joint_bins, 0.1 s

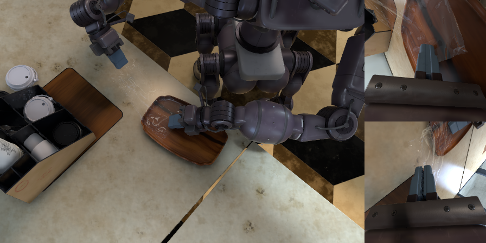R joints -22 36 77 124 -62 85 -151, 336 -555 881, 51 47 -72, 52 50 70, 2. L joints 109 3 -73 82 63 -40 89, 500 -398 783, -15 -80 -58, 10 57 -82, 0. Torso joints 50. Camera 901 -450 1760, -38 8 -92, 6 100 6

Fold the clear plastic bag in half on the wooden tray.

131 122 122 122 125 129 118 0 128 128 128 128 128 128 128 0 128
